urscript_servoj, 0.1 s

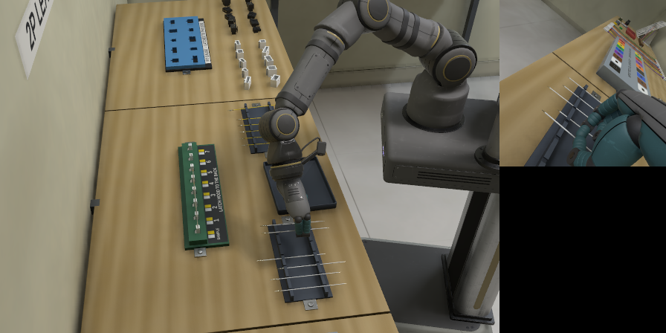R joints -18 53 38 80 10 43 -66, 342 427 843, -15 -4 -99, -24 97 0, 0, tips 15 33 90, 16 42 92, 6 37 58. Torso joints 503. Base. Camera 323 1222 1647, 12 -77 -63, -99 -16 0
servoj([-0.3171, 0.9209, 0.6712, 1.3981, 0.1707, 0.7555, -1.1594])
rq_move(255)
set_thumb([0.015, 0.033, 0.090])
set_index([0.016, 0.042, 0.092])
set_middle([0.006, 0.037, 0.058])
set_torso([0.503])
set_base([0.000, 0.000, 0.0000])

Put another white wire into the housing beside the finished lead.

servoj([-0.2711, 0.9576, 0.6417, 1.2715, 0.2668, 0.9090, -0.9793])
set_thumb([0.016, 0.039, 0.088])
set_index([0.018, 0.036, 0.088])
set_middle([0.005, 0.037, 0.058])
set_base([0.000, 0.000, 0.0001])
